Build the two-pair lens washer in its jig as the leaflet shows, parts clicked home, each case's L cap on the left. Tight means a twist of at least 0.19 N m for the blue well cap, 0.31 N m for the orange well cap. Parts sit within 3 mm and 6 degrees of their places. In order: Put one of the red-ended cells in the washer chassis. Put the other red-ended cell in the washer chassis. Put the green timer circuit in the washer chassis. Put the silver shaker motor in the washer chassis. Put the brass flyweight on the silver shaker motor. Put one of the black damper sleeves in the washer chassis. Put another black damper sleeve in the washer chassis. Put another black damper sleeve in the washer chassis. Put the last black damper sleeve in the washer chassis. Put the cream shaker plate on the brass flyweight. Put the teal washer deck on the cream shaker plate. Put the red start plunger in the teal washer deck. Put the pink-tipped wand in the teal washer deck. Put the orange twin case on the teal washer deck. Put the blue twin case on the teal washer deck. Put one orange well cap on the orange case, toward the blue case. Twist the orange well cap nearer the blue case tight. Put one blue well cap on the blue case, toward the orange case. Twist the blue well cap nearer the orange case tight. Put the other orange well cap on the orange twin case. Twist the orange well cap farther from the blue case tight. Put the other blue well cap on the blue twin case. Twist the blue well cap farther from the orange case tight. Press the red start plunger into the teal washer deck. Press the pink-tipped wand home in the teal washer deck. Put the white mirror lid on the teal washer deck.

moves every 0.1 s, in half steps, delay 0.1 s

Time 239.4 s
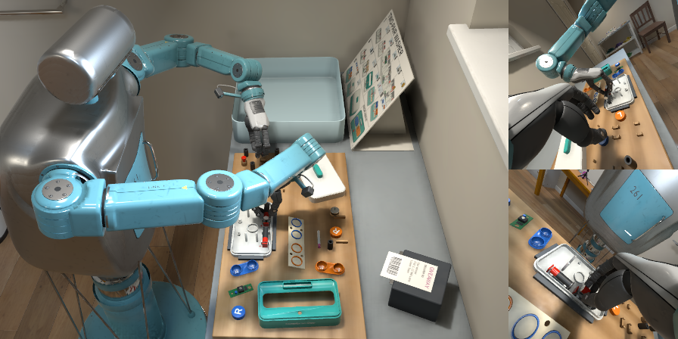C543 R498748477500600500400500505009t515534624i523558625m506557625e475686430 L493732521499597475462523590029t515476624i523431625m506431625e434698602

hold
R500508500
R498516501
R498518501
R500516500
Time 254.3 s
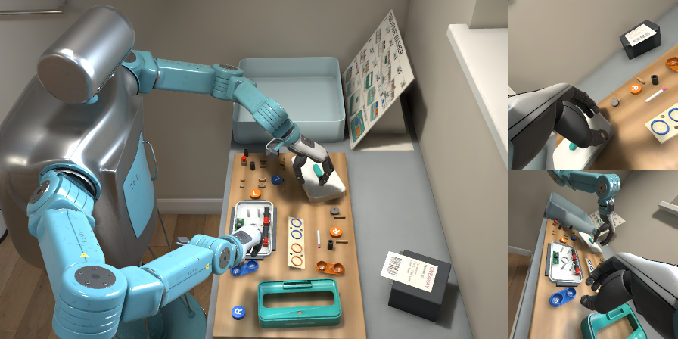C543 R487734429501598520563484576019t515529624i524564625m507564625e435656350 L531738494499600493400499495036t515478624i523428625m506427625e473703560

R504494473504482495500e471542478 L527504479506474501500
R503494472505480497500e464556476 L534506472506468501500e507496467
R504494466504478495500e467554479 L546506464507458500500e522484406
R503496472504482495500 L546506464508456502500
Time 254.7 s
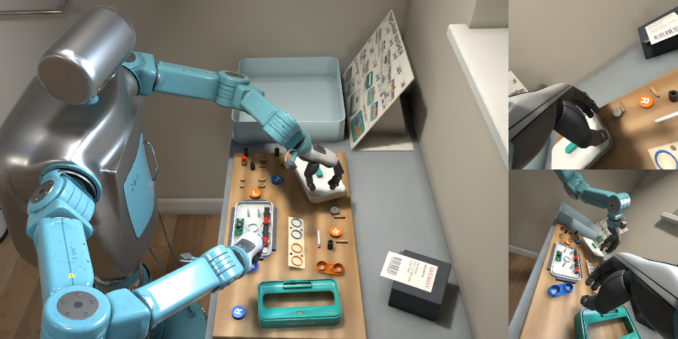C543 R488733423501597523550480584019t515529624i524564625m507564625e428667345 L539739488499600497405499470036t515478624i523428625m506427625e478701545

L534502472506466498500
L520504487503480498500
hold
hold
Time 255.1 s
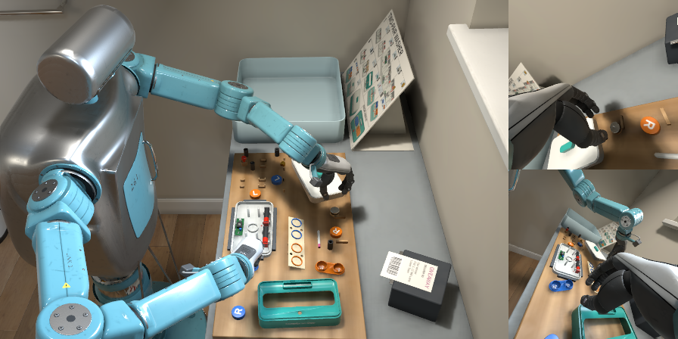C543 R488732421501597524547478585019t515529624i524564625m507564625e427668344 L544739485500600500411500454036t515478624i523428625m506427625e479699533

hold
hold
L501524494
L501546490
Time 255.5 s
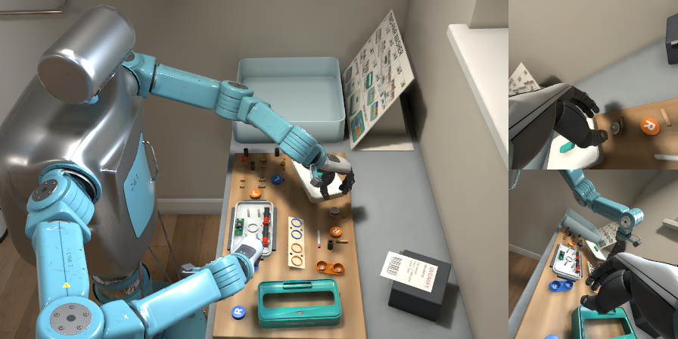C543 R488732421501597524547478585019t515529624i524564625m507564625e427668344 L544741484500600500411500454036t515478624i523428625m506427625e479699533

L501556490
L502554496
L500542500
L498528501
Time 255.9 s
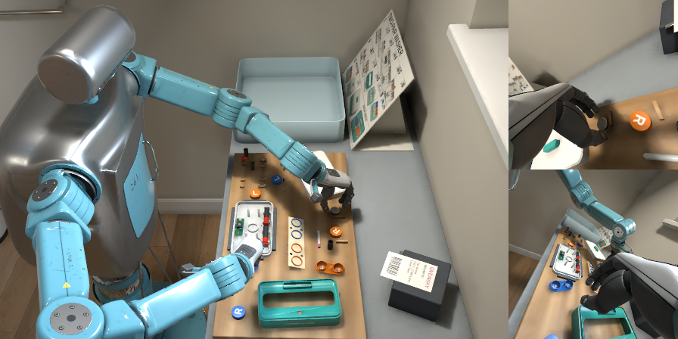C543 R488732421501597524547478585019t515529624i524564625m507564625e427668344 L544752483500600500411500454036t515478624i523428625m506427625e477704530

L500514500
hold
hold
Lt500497500i500503500m500503500
Lt500495500i500505500m500505500
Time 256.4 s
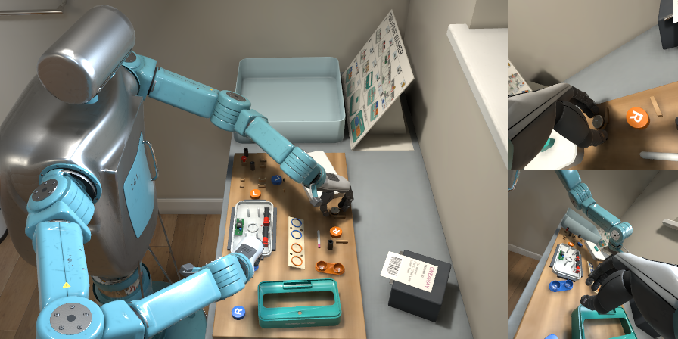C543 R488732421501597524547478585019t515529624i524564625m507564625e427668344 L544754483500600500411500455035t515478624i523429625m506428625e476705530

Lt500495500
Lt500496500i500505500m500505500
Lt500496500i500505500m500505500
Li500505500m500505500
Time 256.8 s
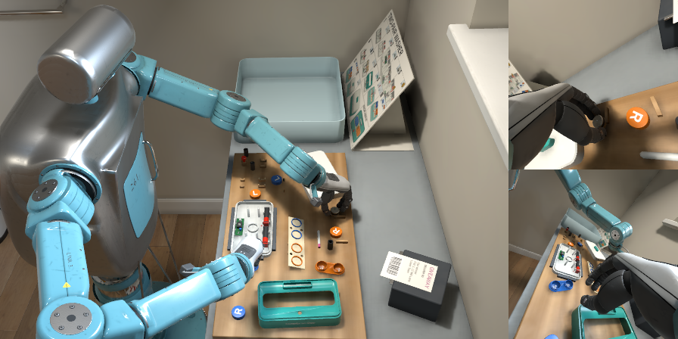C543 R488732421501597524547478585019t515529624i524564625m507564625e427668344 L544754483500600500411500454023t515472624i523435625m506434625e476705530

Lt500496500i500505500m500505500
Lt500501500i500501500m501505500
Lm501505500
Lt501495499i500504499m500502499
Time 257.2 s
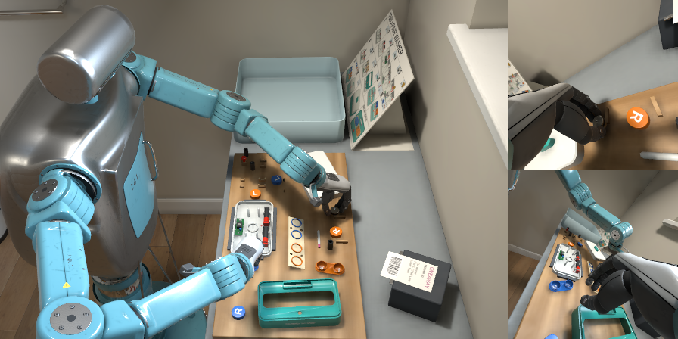C543 R488732421501597524547478585019t515529624i524564625m507564625e427668344 L544754483500600500411500454020t515473624i524437626m507439626e476705530

Lt501485496i499508498m499505497
Lt502479494i499510497m499507496
hold
Li498510497m500507497
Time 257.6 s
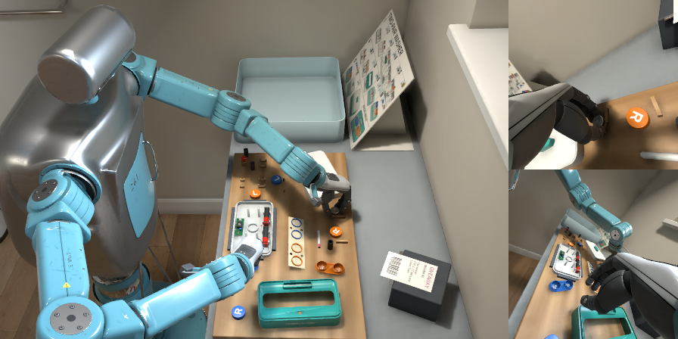C543 R488732421501597524547478585019t515529624i524564625m507564625e427668344 L544754483500600500411500454015t515470624i524438626m506440625e476705530

hold
Lt502481494i498511497m500508497
Li498511496
L500496500t502480493i498512496
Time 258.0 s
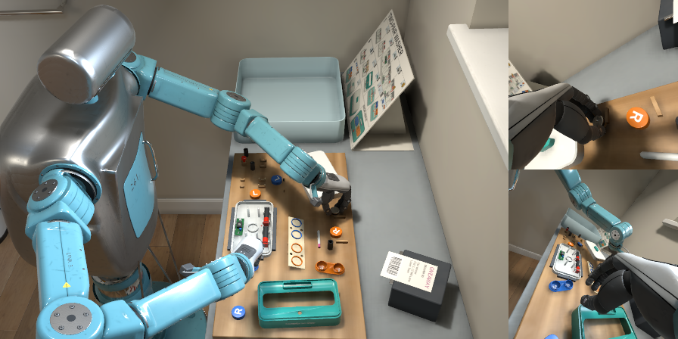C543 R488732421501597524547478585019t515529624i524564625m507564625e427668344 L544754483500600500411500454015t515470624i524438626m506440625e476705530

L500480500m499509496
L497462499500502500500t503479493
L486442497500512500500e511478527
L468436492500528500500t503478493i498512496e510480544
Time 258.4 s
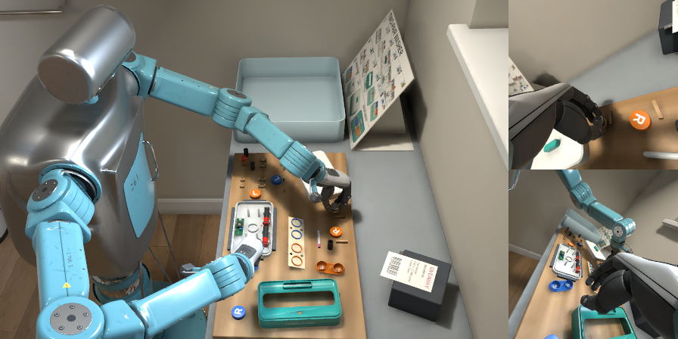C543 R488732421501597525547478585019t515529624i524564625m507564625e427668344 L543746483500600500409500458015t515469624i524439626m506440625e478702533

L436458487500554500500t503477491i498513495m500510495e499500570
L407484480501576502500t503475491i497514495e487516588
L392500478501588502500e481516587
L391502477499590503500e478510579
